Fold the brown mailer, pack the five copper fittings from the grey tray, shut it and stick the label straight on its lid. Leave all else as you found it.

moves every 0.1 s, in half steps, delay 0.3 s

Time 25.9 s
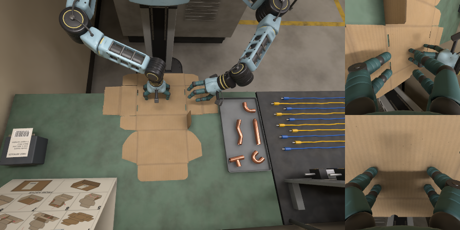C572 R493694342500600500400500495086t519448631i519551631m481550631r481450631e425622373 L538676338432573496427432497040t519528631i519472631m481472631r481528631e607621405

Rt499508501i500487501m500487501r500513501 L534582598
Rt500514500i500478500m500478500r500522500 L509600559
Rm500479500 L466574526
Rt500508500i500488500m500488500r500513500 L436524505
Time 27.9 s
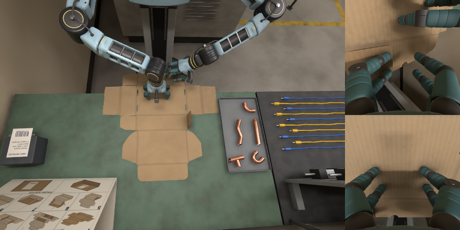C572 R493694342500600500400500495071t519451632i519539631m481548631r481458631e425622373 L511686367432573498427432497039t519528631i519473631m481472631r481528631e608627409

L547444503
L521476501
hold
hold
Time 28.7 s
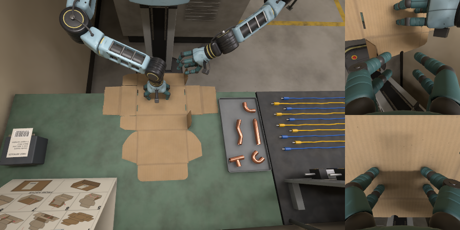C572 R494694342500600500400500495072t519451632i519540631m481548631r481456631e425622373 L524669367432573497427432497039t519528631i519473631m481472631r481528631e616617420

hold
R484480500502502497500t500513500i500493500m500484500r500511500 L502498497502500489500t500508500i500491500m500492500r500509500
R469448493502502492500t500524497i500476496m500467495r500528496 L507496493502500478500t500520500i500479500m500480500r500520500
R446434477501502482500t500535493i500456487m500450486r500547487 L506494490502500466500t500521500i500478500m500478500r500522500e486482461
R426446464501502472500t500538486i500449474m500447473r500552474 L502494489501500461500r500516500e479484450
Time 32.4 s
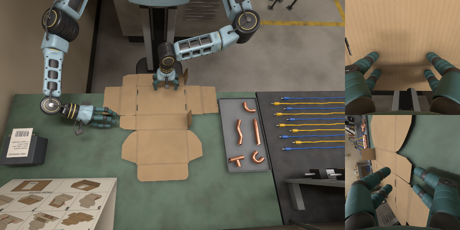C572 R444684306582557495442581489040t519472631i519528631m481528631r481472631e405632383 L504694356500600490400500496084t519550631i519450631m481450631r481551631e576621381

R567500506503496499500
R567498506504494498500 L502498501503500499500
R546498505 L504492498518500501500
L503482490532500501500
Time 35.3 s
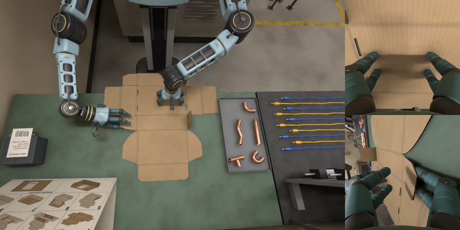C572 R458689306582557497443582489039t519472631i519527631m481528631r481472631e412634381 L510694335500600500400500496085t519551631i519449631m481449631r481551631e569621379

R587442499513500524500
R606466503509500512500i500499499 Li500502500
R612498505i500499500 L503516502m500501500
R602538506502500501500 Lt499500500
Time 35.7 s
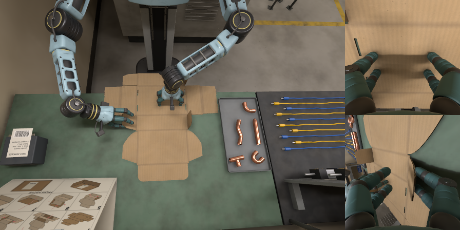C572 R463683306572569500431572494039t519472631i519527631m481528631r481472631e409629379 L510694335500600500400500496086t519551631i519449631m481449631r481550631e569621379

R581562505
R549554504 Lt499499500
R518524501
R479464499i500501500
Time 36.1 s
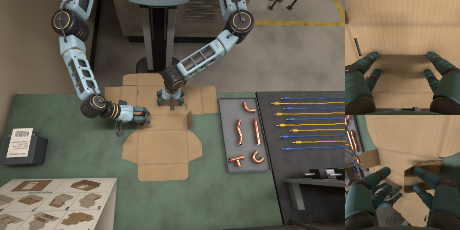C572 R482681306568573503427568497039t519472631i519528631m481528631r481472631e419627376 L510694335500600500400500496086t519551631i519449631m481450631r481551631e569621379

R448414501
R420402517 Lm500500501
R405422541
R410466579e371486557 Lt501499501r500499500
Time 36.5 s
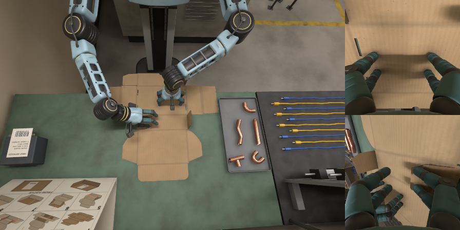C572 R487685307568573503427568497038t519472631i519527631m481528631r481472631e423629375 L510694335500600500400500496085t518551631i519450631m481450631r481551631e569621379

R421502611
R429526632
R432532639
R432534639 Lt501500500
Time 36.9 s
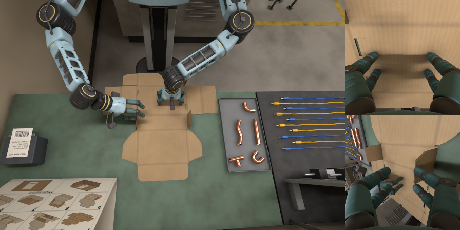C572 R472671313568573501427568496039t519472631i519527631m481528631r481472631e402624381 L510694335500600500400500496085t518551631i519449631m481449631r481551631e569621379

R432534639
R432536639
R438544633
R455576601
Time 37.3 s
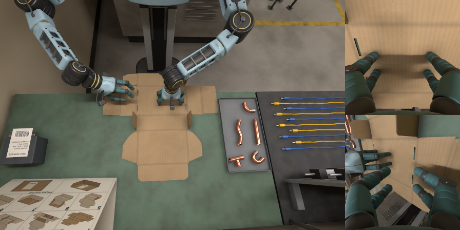C572 R459676337568573501427568496039t519472631i519528631m481528631r481472631e381623400 L510694335500600500400500497084t518550631i519450631m481449631r481550631e569621379

R479602565
R523584531
R561536516 Li500500501
R560484506
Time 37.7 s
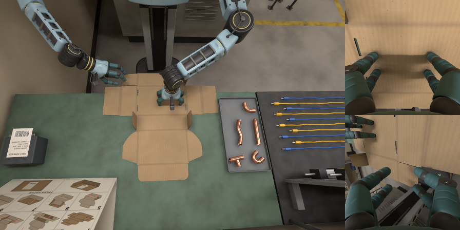C572 R448685360568573501427568496039t519472631i519528631m481528631r481472631e371618418 L510694335500600500400500497084t519550631i519450631m481449631r481550631e569621379

R540450503 Lr500501500
R531432503 Lm500502500
R541426502e499482490
R566432503e509494473 Lt501501500
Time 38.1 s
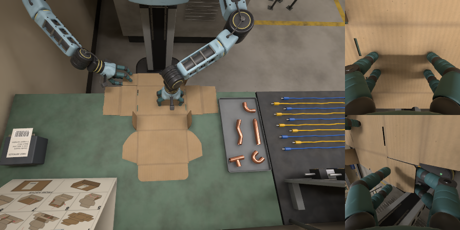C572 R455694364568573503427568497039t519472631i519528631m481528631r481472631e373623415 L510694335500600500400500497084t519550631i519450631m481449631r481550631e569621379

R587448504e520504456 Li500500499
R603478504i500499500
R605510505
R591542504m500499501 Li500499500
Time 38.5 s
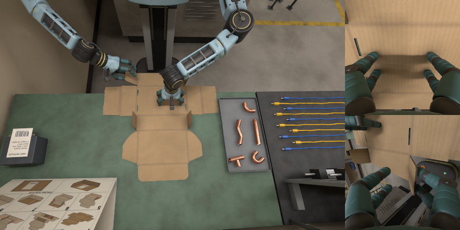C572 R462682364568573503427568497041t519472631i519529631m481529631r481472631e373620414 L510694335500600499400500497084t519550631i519450632m481449631r481550631e569621379

R572560504
R543550503
R515524502 Lr500500501
R484470500m500500499
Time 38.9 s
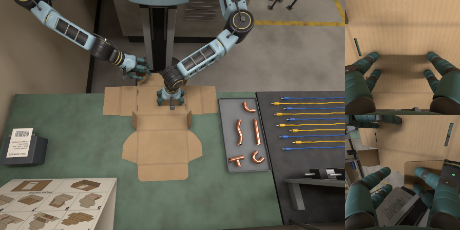C572 R480681365568573503427568497041t519472631i519529631m481528631r481472631e380625403 L510694335500600500400500497085t519551631i519450631m481450631r481551631e569621379

R459426498 Lm500501501
R437402496 Lt500499500i500498501
R425406496m500501500
R445436497
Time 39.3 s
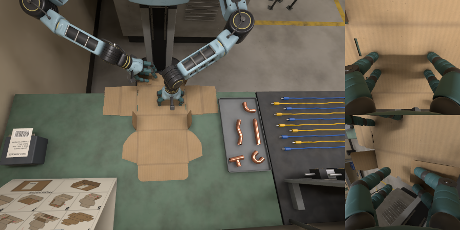C572 R484686365568573503427568497040t519472631i519528631m481527631r481472631e382628401 L510694335500600500400500497085t519551631i519450631m481450631r481551631e569621379

R472470499
hold
Lr500501500
R503500499 Li500498500
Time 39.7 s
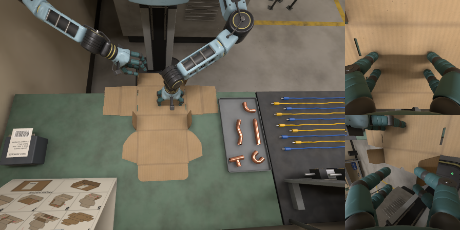C572 R473670365568573502427568497040t519472631i519528631m481528631r481472631e375619409 L510694335500600500400500497085t519550631i519450631m481449631r481550631e569621379

hold
Lt499500500
hold
R503502499
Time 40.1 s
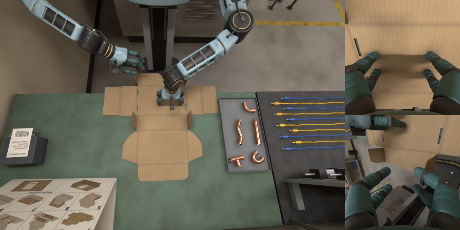C572 R472669365568573503427568497040t519472631i519528631m481528631r481472631e374619409 L510694335500600500400500497084t519550631i519450632m481449631r481550631e569621379

Li500498499
Lm500502500
R501500498 Lr500501500
Li500499500
Li500501500
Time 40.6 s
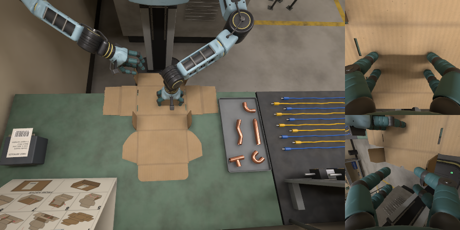C572 R472669365568573503427568497040t519472631i519528631m481528631r481472631e374619409 L510694335500600500400500497085t518550631i519450631m481449631r481550631e569621379

R476502493498500496500
R432508482494500491500
R390514473489500487500
R372516469488498486500 Li500502501
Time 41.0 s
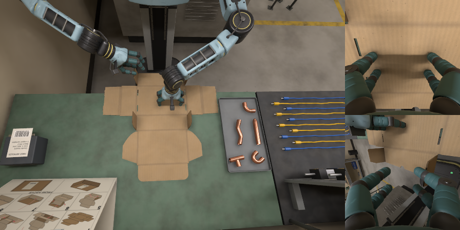C572 R472669365568573503427568496040t519472631i519528631m481528631r481472631e374619409 L510694335500600500400500497087t518551631i519448631m481450631r481551631e569621379

R368518467486498484500 Lm500501501
R371524466486498484500 Lt500499501
R377542472489500487500
R391570478494500491500
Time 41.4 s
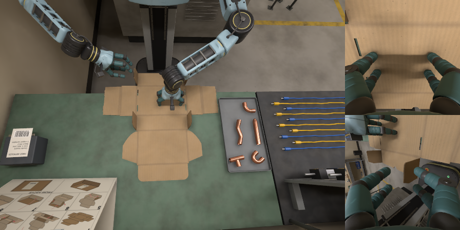C572 R455671361573568499432573493040t519472631i519528631m481528631r481472631e370615419 L510694335500600500400500497086t518551631i519449631m481450631r481551631e569621379

R417596487 Lr500500501
R447616496 Lt501499500i500503500
R493600500499500502500
R551560505
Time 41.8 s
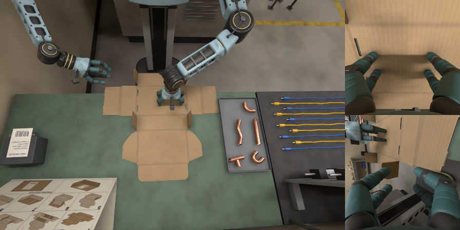C572 R433678355579561495439578487040t519472631i519528631m481528631r481472631e368613424 L510694335500600500400500496086t518551631i519449631m481450631r481551631e569621379

R572510504499500502500e507508481
R556472501498500499500
R526450495499498497500
R513440487501498494500
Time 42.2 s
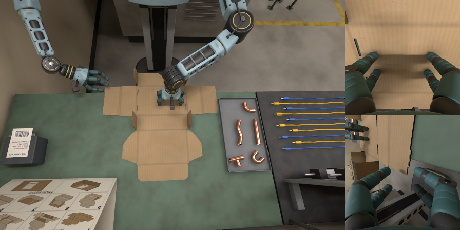C572 R429695355580560495440579487040t519472631i519528631m481528631r481472631e370621420 L510694335499600500400499496085t519550631i519449631m481449631r481550631e569621379

R514430473501498491500
R523422458501498487500
R539414447500498484500 Lt500499500
R557408441501498482500
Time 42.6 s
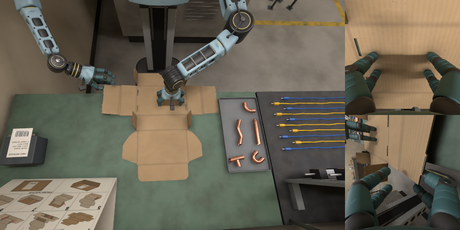C572 R436688354581559495441580486040t519472631i519528631m481528631r481472631e370618420 L510694335500600500400500496085t519551631i519449631m481449631r481551631e569621379

R577408446500498481500 Lr500500499
R596414458500498481500i500498500
R613430473500498481500 Li500503501
R626450485500498481500i500497500
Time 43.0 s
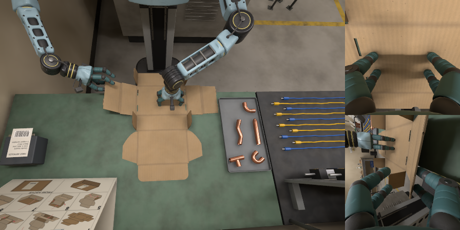C572 R442673346586552497449585486041t519472631i519530631m481528631r481472631e372619415 L510694335500600500400500496085t519551631i519449631m481449631r481551631e569621379

R634474495500498484500 Lr500500501
R639498503e542524446 Lt499499501
R587502504
R492490502i500501500 Li500502501
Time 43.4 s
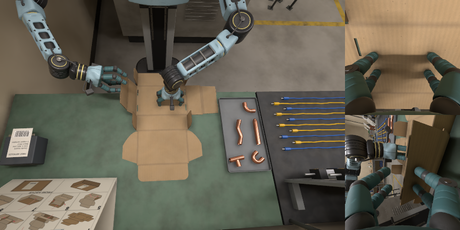C572 R461659339591542498459590485041t519472631i519529631m481528631r481472631e376622407 L510694335500600500400500496085t519551631i519450631m481449631r481551630e569621379

R408488498499502502500m500499500
R366502498499502509500 Lt500499500
R360524503501502514500
R363538513500502519500 Li500502500
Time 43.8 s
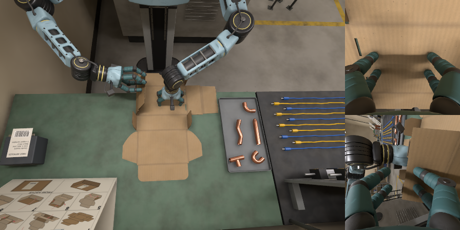C572 R476658339593538499462592485039t519472631i519527631m481529631r481472631e381624401 L510694335500600500400500496085t518551631i519450631m481450631r481551631e569621379

R376514516500502516500 Li500502500
R391460511
R420434505 Lr500499500
R457452502501498503500
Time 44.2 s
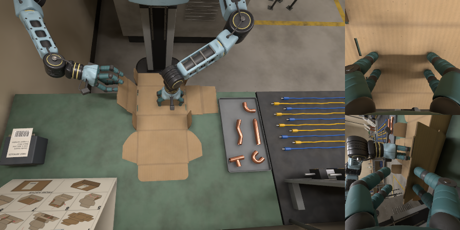C572 R452660340590544497456589486040t519472631i519528631m481528631r481472631e374620410 L510694335500600500400500496085t518551631i519450631m481449631r481551631e569621379

R486480501 Lt500499500
hold
hold
hold
